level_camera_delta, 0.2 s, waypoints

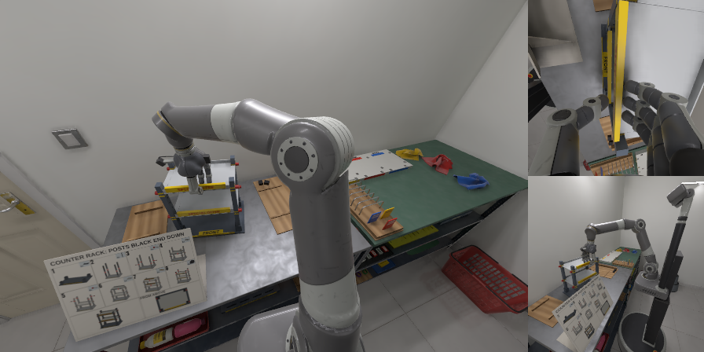R -247 469 515, -2 98 17, -10 -17 98, 23, tips 0 -24 176, 30 23 178, 0 22 178, -30 22 178. Base. Camera 805, 0 64 77, 100 0 0

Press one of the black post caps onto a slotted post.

R500486501500500500501t500500500i500500500m500499500r500500500 B500500500
